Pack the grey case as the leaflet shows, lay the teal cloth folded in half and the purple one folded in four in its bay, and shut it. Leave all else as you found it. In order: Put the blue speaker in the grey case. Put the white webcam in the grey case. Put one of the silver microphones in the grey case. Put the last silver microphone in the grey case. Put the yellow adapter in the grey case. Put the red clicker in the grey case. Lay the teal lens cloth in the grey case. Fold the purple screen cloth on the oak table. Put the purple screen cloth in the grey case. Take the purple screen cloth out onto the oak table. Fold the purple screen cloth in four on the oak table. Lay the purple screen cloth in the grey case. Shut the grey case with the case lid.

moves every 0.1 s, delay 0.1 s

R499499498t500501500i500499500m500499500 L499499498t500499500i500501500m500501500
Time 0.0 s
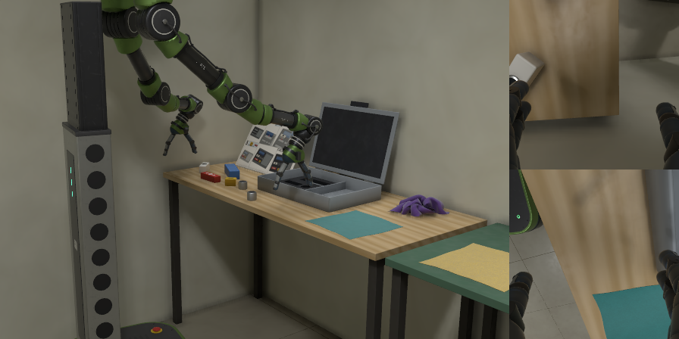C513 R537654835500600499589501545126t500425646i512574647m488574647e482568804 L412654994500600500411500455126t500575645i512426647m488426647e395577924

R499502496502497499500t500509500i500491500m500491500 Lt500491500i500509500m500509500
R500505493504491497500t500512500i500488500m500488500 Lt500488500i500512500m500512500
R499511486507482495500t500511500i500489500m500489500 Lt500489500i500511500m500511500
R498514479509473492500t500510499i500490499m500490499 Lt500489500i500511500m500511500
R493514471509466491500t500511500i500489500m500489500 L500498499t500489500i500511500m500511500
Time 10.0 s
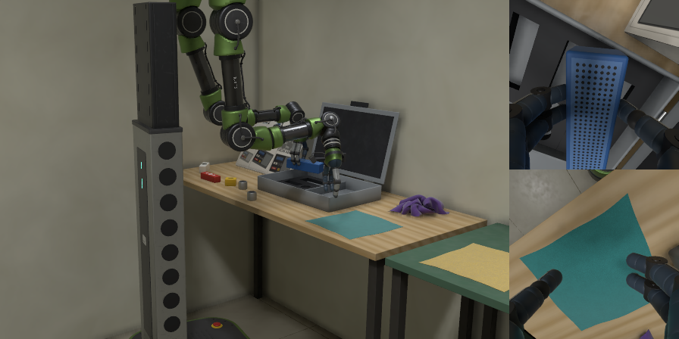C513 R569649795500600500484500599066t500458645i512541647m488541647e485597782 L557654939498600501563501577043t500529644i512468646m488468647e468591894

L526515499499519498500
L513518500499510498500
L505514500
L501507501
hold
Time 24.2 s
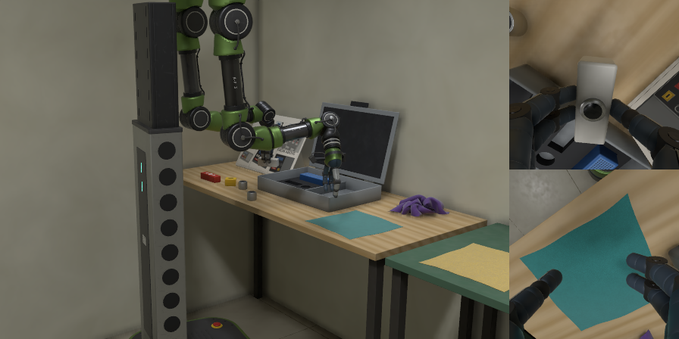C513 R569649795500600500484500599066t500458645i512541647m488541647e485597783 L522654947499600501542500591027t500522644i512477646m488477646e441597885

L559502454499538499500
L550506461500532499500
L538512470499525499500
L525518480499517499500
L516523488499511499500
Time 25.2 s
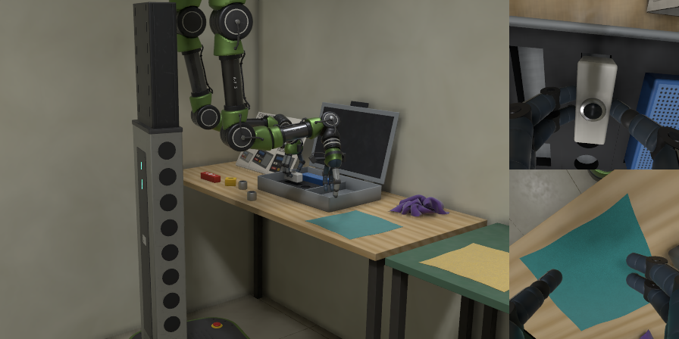C513 R569649795500600500484500599066t500458645i512541647m488541647e485597782 L544666930500600500580500560027t500522644i512477646m488477646e450596888

hold
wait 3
L498500501
hold
hold
Lt500477491i500522492m500522492
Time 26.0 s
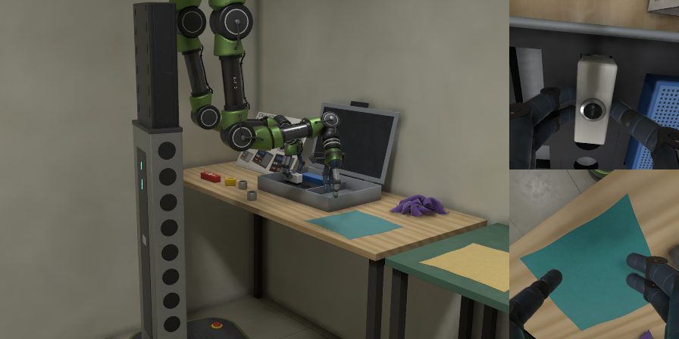C513 R569649795500600500484500599066t500458645i512541647m488541647e485597783 L543666931500600500580500561028t500522644i512477646m488477646e450596888

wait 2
L499500500
L499502499500499500500
L499504499
L499505499
L499506499
L500506500
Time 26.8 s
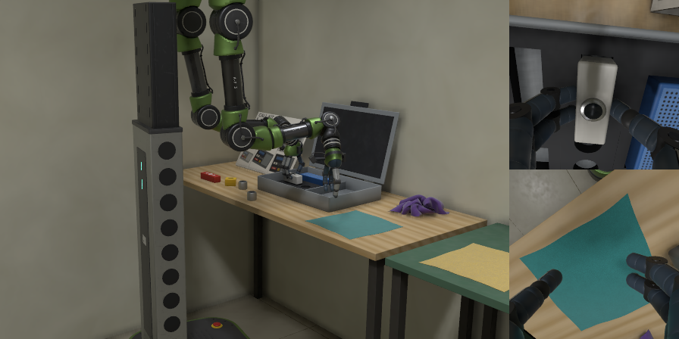C513 R569649795500600500484500599066t500458645i512541647m488541647e485597783 L543668930500600500579500561028t500522644i512477646m488477646e451596888

L500506500
L500506500
L499506500
L499506499
L499505499
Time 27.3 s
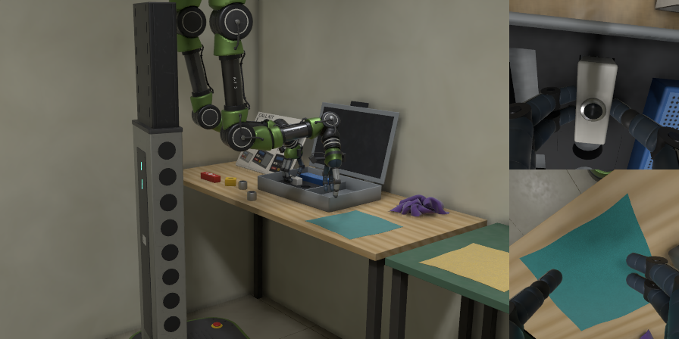C513 R569649795500600500484500599066t500458645i512541647m488541647e485597783 L543671931500600500579500561028t500522644i512477646m488477646e451596888

L499505499
L499503500
hold
hold
hold
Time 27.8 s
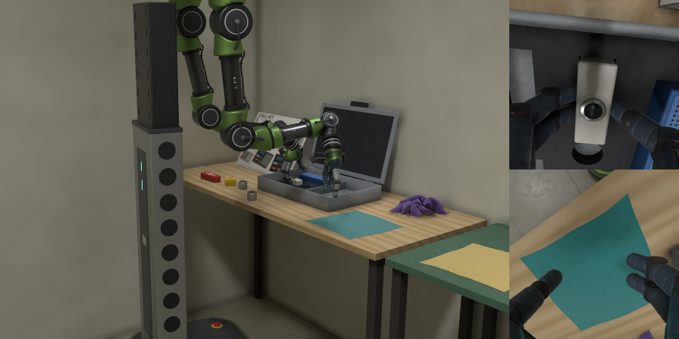C513 R569649795500600500484500599066t500458645i512541647m488541647e485597783 L543672930500600500579500561028t500522644i512477646m488477646e452596888

Lt500488497i500511497m500511497
L499499500t500501500i500501500m500501500
L499498500t500501500i500499500m500499500
L499496500t500502499i500497500m500497500
L498487500t500502500i500496500m500496500
L497476499500499500500t500508500i500492500m500492500
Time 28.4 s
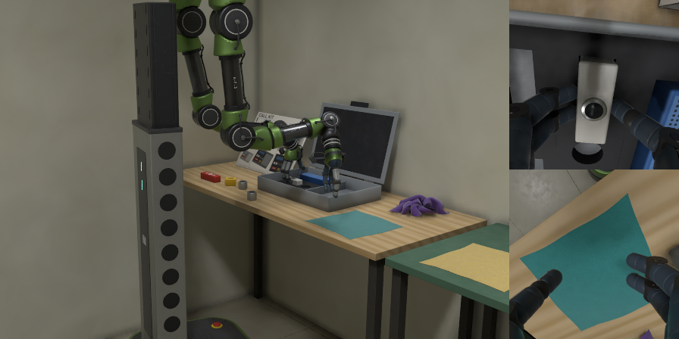C513 R569649795500600500484500599066t500458645i512541647m488541647e485597783 L543672930500600500579500561033t500525644i512475646m488475646e451596888

L493466499500498500500t500515501i500486500m500486500
L487460498500497500500
L476462498500494500500
L465467497500491500500t500504500
L451477496500487500500
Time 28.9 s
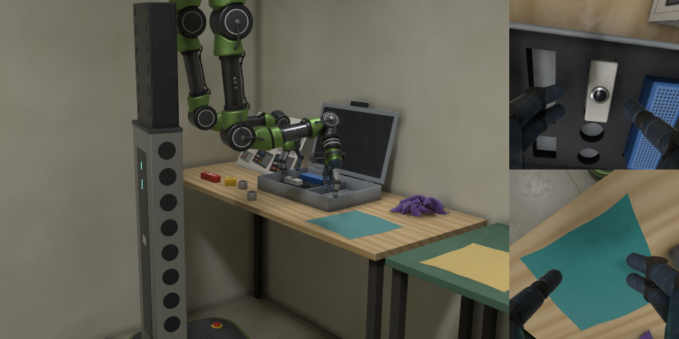C513 R569649795500600500484500599066t500458645i512541647m488541647e485597782 L539658930500600500576500565061t500540645i512461646m488461646e444597885

L440486495500484500500
L431493494500482500500
L426497494500481501500
L425499493500480501500
L426501493500480501500
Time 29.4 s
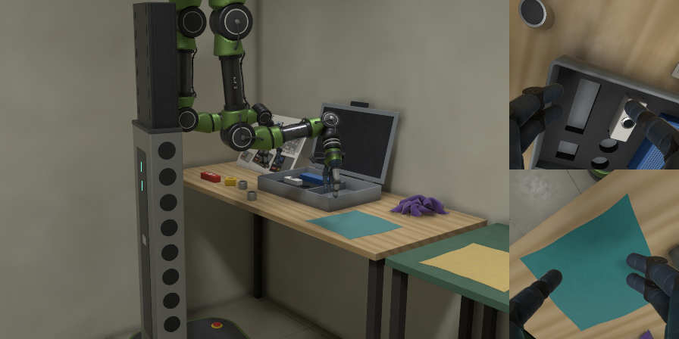C513 R569649795500600500484500599066t500458645i512541647m488541647e485597783 L513653928501600500559499581063t500541645i512461646m488461646e422596875

L435505494500482500500
L447510495500486500500
L464516497500491500500
L477521498500494501500
L487524499
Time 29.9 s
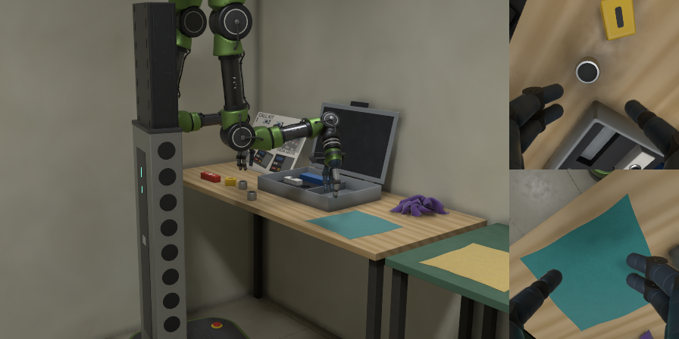C513 R569649795500600500484500599066t500458645i512541647m488541647e486597783 L490657926501600500540500591063t500541645i512461646m488461646e409592866

L493524499
L496517499500499500500
hold
hold
hold
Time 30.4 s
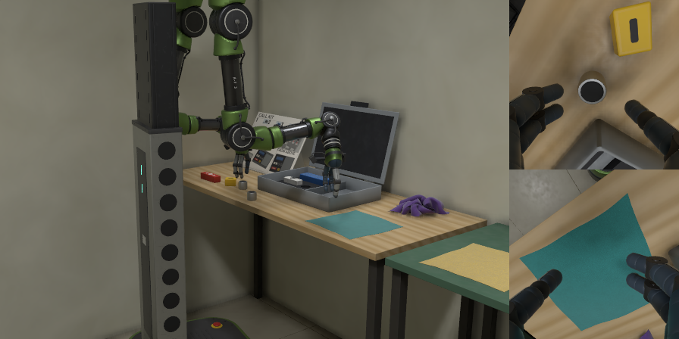C513 R569649795500600500484500599066t500458645i512541647m488541647e486597783 L488664926500600500538500592063t500541645i512461646m488461646e409592865

hold
L499509500t500492500i500508500m500508500
L499519500t500488500i500512500m500512500
L499526500t500488500i500512500m500512500
L499526500t500488500i500512500m500512500
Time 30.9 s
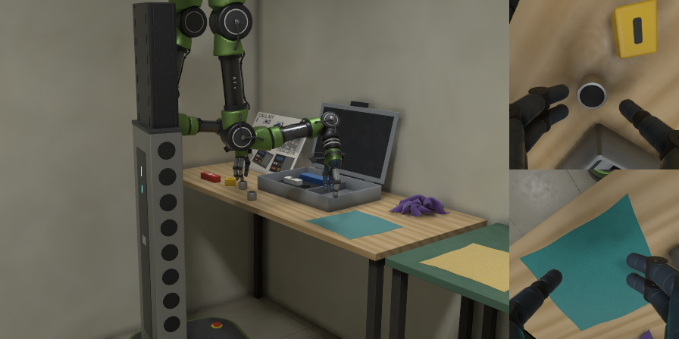C513 R569649795500600500484500599066t500458645i512541647m488541647e486597783 L488669926500600500538500592044t500531645i512470647m488470646e410592866

L500519500t500489500i500511500m500511500
Lt500493498i500505499m500504499
Lt500485495i500511497m500511497
Lt500476489i500519493m500518493
Lt500475489i500520493m500520493
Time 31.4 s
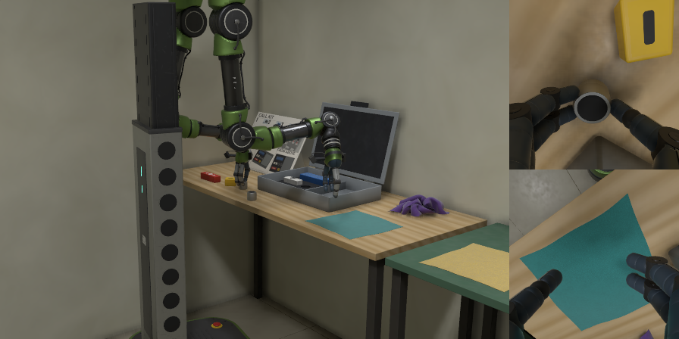C513 R569649795500600500484500599066t500458645i512541647m488541647e486597783 L488674926500600500538500592028t500523644i512477646m488477646e411593866

L499499499t500475489i500521493m500521493
L499489499t500476490
L500477499
L505464499
L511457498
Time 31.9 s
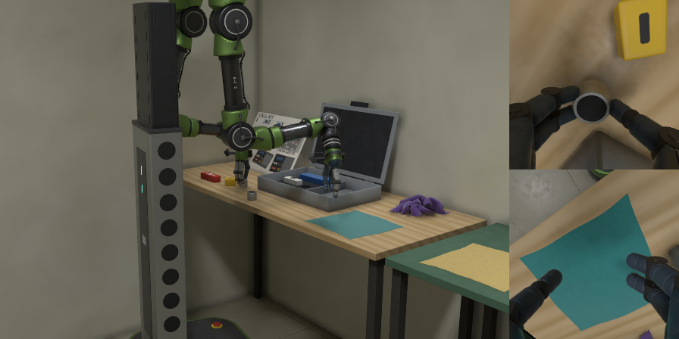C513 R569649795500600500484500599066t500458645i512541647m488541647e486597783 L488668926500600500538500592027t500522644i512478646m488477646e410592866

L521458495
L532464494
L547475491
L560484489
L569492488
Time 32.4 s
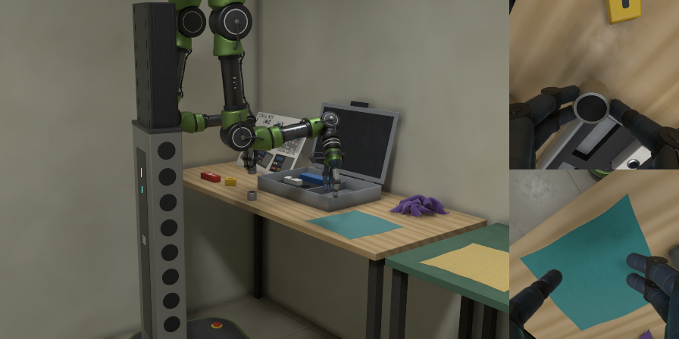C513 R569649795500600500484500599066t500458645i512541647m488541647e486597783 L503655923500600500538500592027t500522644i512478646m488477646e417595874

L574496487
L576498486
L577498485
L577498485
L574499486
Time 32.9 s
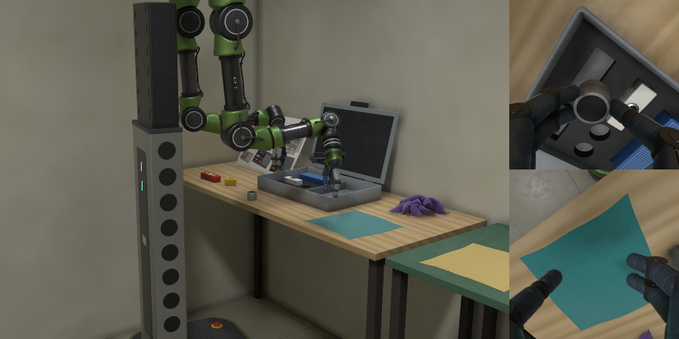C513 R569649795500600500484500599066t500458645i512541647m488541647e485597783 L535655918500600500538500592027t500522644i512478646m488477646e444597883

L563505489
L549511491
L533517494
L520521496
L510524498
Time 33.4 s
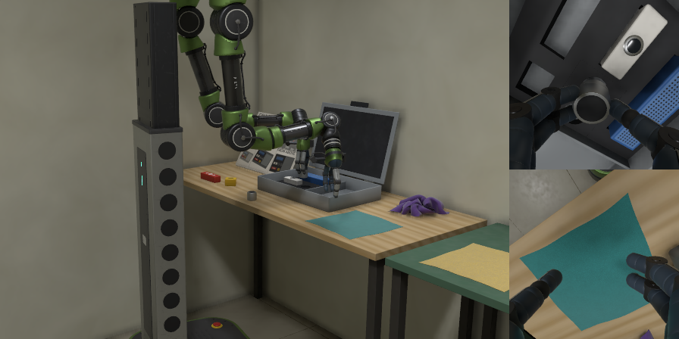C513 R569649795500600500484500599066t500458645i512541647m488541647e485597782 L555660914499600500538500593027t500522644i512478646m488477646e463593886

L504524499
L501517499
hold
hold
L499500500
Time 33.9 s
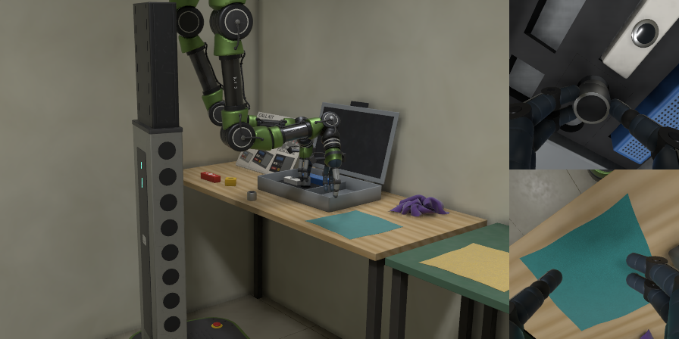C513 R569649795500600500484500599066t500458645i512541647m488541647e485597782 L556666914500600500538500592027t500522644i512478646m488477646e466592886

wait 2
L499500500
L499502500
L499504501
L499505501
L499506500
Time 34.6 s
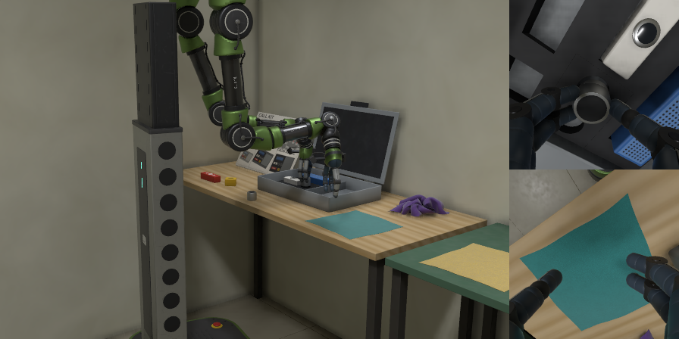C513 R569649795500600500484500599066t500458645i512541647m488541647e485597782 L556667914500600500538500592027t500522644i512478646m488477646e466592886

L499506500
L499506500t500477491i500521492
L500506500
L499506500
L499506500
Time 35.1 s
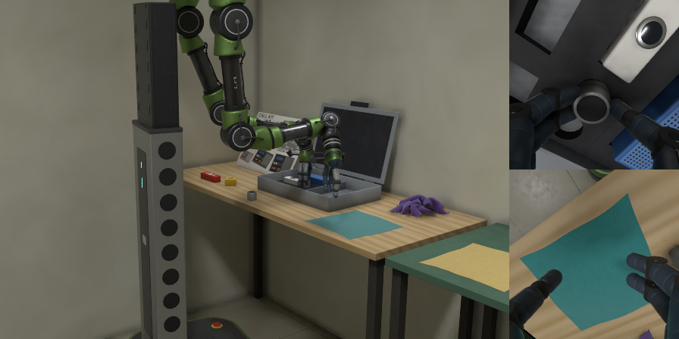C513 R569649795500600500484500599066t500458645i512541647m488541647e485597782 L556670914500600500538500592027t500522644i512478646m488477646e467592886

L499505500
L499505500
hold
hold
hold
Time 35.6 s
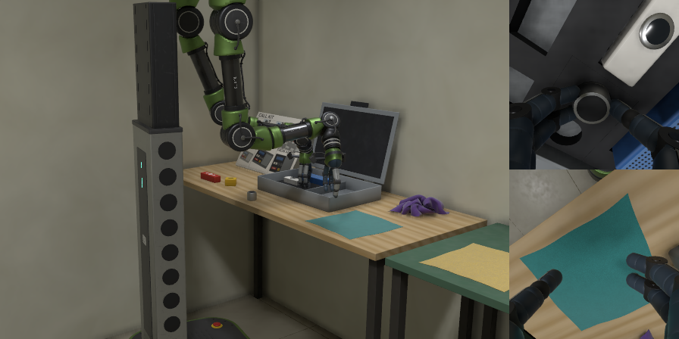C513 R569649795500600500484500599066t500458645i512541647m488541647e485597782 L556672914500600500538500592027t500522644i512478646m488477646e467592886

Lt500482494i500516495m500516495
L499499500t500494499i500506499m500506499
L499498500t500501500i500499500m500499500
L499496500t500502500i500498500m500498500
L498487499t500502500i500497500m500497500
L497476499t500503500i500496500m500496500
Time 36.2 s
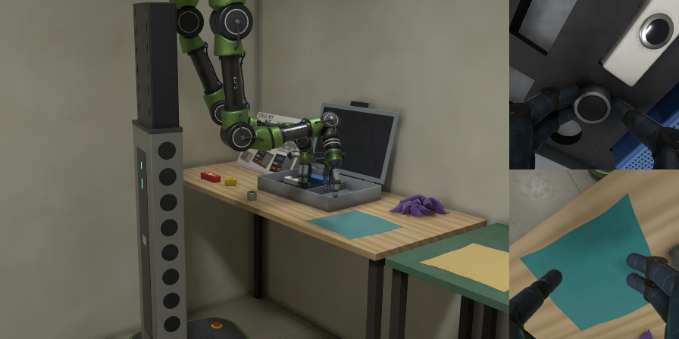C513 R569649795500600500484500599066t500458645i512541647m488541647e485597783 L556672914500600500538500593032t500525645i512476646m488475646e467592886

L493466496500502500500t500513500i500487500m500488500
L488461494500503500500t500515500i500486500m500487500
L479463488500505500500m500489500
L471467484500507500500
L458477476500511500500
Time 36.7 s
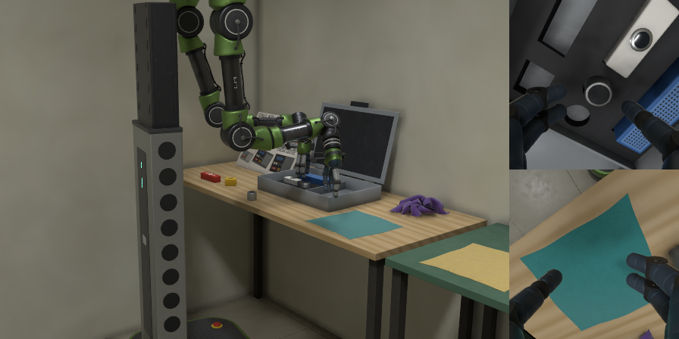C513 R569649795500600500484500599066t500458645i512541647m488541647e485597782 L552658912500600500542500591061t500540645i512462646m488462646e457595884

L448486471500513501500
L440493466500515501500
L436497464500516500500
L434499463500517500500
L434500463499517500500
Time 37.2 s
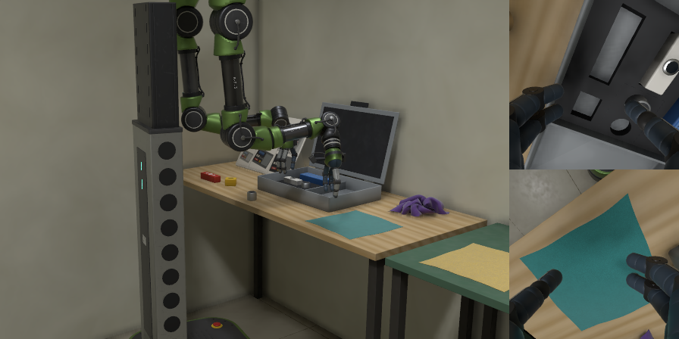C513 R569649795500600500484500599066t500458645i512541647m488541647e485597782 L530653899500600501558499581063t500541645i512461646m488460646e430597881

L434500464499517501500
L436501464499516501500
L444505469499514501500
L455511475499511500500
L469517483499508500500
